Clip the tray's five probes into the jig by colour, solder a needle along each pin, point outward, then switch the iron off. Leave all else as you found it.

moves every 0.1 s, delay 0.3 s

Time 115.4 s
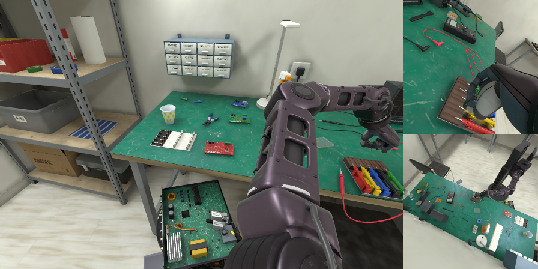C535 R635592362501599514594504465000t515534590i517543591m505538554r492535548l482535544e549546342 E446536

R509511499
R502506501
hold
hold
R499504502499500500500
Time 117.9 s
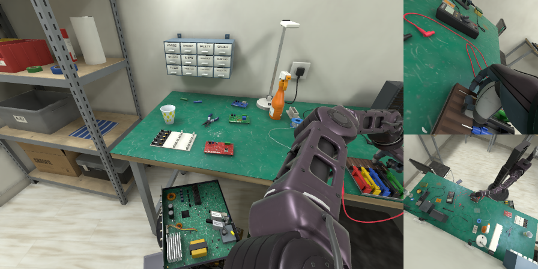C535 R646605359503599510594501465007t515526590i516554591m506536559r492534551l482534546e560553336 E446536

Rt499499501
Rr500500502l500500501
Rr500500503l500500502
R499500502t500502499i500497498m500500499r500500501l500500501
R499493502t500504499i500495498m500500497r500500498l500501498
R498484503i501496498l501500498
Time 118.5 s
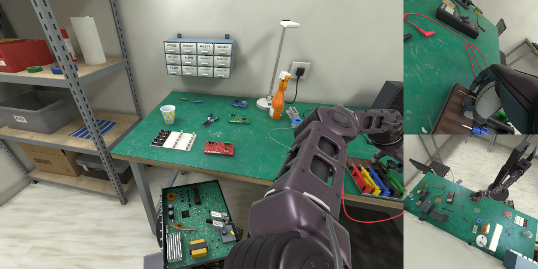C535 R646605359503599510594501465007t515525590i515553592m506536562r492534554l482532549e560553336 E446536

R495475504t500503499i500497499m500500497l501500498
R484471507t500498501i500503502m500500502r500500502l500500501
R467471512t500498501i499503502m500500502r500500502e469475515
R454475515499500499500m500500503e456468517
R449478516499498499500r500500501l500500501e452469514
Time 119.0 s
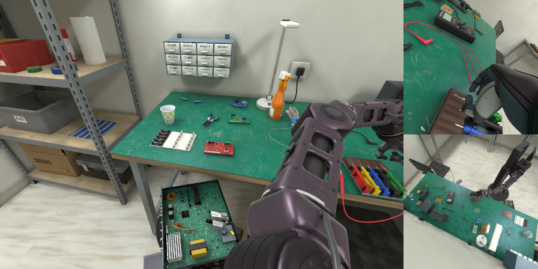C535 R644596359503599510594501465001t515529589i516549590m506536559r492534553l483533548e557551337 E446536

R448483516498495500500
R448488518498491500500
R447494519498487500500
R446498519498483500500e453472497
R445501519498482499500e454469492
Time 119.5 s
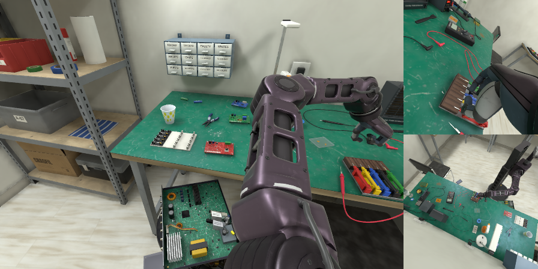C535 R621584365503599509595500470004t515527590i515552592m506536562r492534555l482533549e535540346 E446536

R444501520498481499500e457469488
R443501520497481499500e459469485
R444501520497481499500
R445501520498481500500
R445502520498481500500
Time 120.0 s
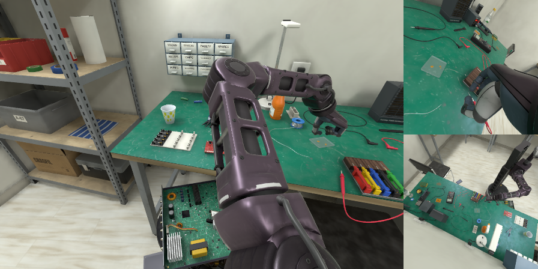C535 R590582374503600507600497503004t515527590i515552592m506536562r492534555l482533550e505530345 E446536

R445501520498481499500e470471475
R444501520498481499500
R444500520498481499500
R444501520498481500500
R444501520498481500500e479476474
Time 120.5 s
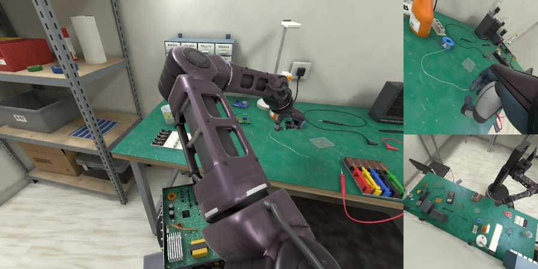C535 R562582383503600504593496536004t515527590i515552592m506536562r492534555l482533550e487524337 E446536

R443501520498481499500e481476473
R444501520498481499500e482479474
R444501520498481499500
R444501520498481500500
R443501520499480500500
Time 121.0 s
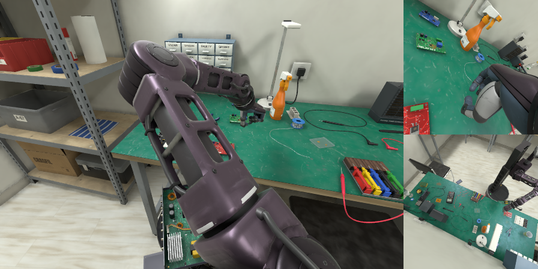C535 R537582390504600502578496563004t515527590i515552592m506536562r492534555l482533550e477522330 E446536

R443501520499481500500e489485479
R444501520498481499500e490487481
R443502520498481499500e490490484
R444504520498482500500e490493486
R445508520499484500500e490498488
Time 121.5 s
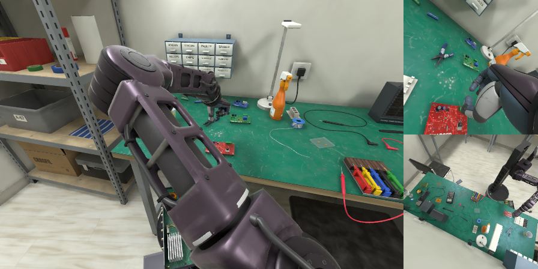C535 R509582399505600501553497585004t515527590i515552592m506536562r492534555l482533550e470523324 E446536

R447514519499487500500e490503491
R449520519499490500500e488510493
R451526519499493500500e487517494
R454532519500496501500e488522496
R457535517e490523497
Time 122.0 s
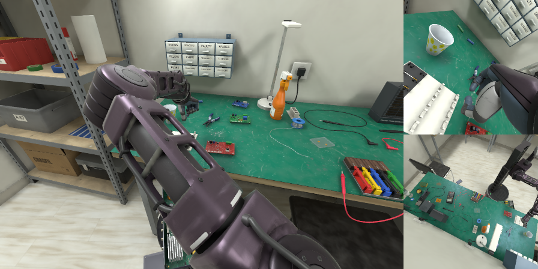C535 R479587407507600499526499597004t515527590i515552592m506536562r492534555l482533550e465532325 E446536

R464532515e492520497
R472525513e494511495
R482515511e493502493
R490507508e490493490
Re488486487
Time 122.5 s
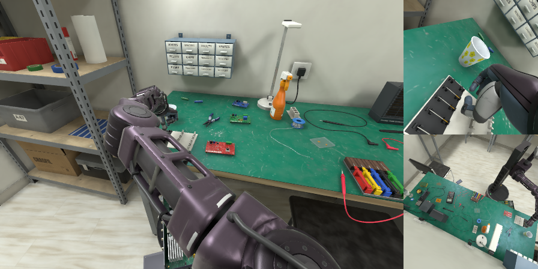C535 R461600413507600499522499597004t515527590i515552592m506536562r492534555l482533550e465548329 E446536

hold
hold
R498509507
R498515507499500501500
R498517507
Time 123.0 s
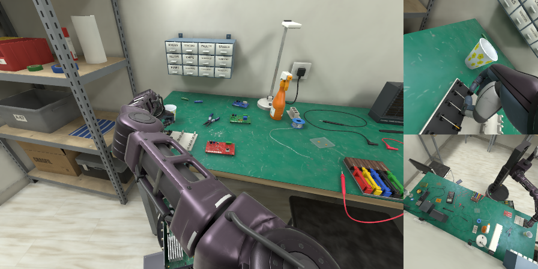C535 R459603413506600499522499597004t515527590i515552592m506536562r492534555l482533550e466552330 E446536

R498514506
R497509506
hold
hold
hold
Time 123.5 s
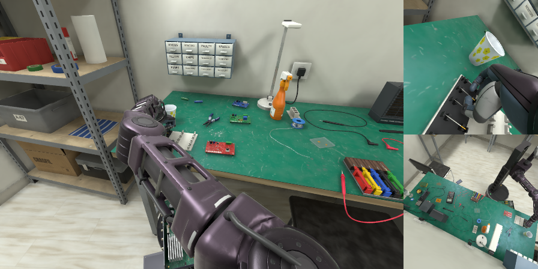C535 R459608414506600499522500598004t515527590i515552592m506536562r492534555l482533550e467555331 E446536

Rt500505500i501495500
hold
Ri501495500
Rt500503500i500495499
Ri500495499
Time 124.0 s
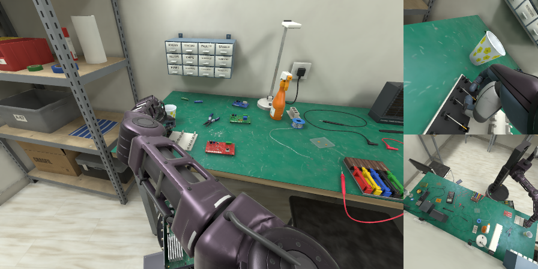C535 R459608414506600499522500598001t515529590i515550592m506536562r492534555l482533550e467556331 E446536

Rt500503500
Rt500499500i500499500
Rt500501499i500499499
R497502506t501503498i501497498m500500498r500500497l500500498
R497498506m500500497l501500498
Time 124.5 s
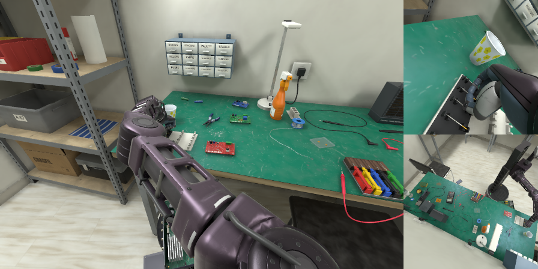C535 R459608414506600499522500598000t514533591i516544592m506536562r492534555l482533550e467556331 E446536

R496494506
R496490506t500503499i500497499m500500497r500500498l501501498
R497487505m500500497r500500498l500500498
R501481504r500500498l500500498
R507475502t501504498i501497498m500500497r500500498l500500498
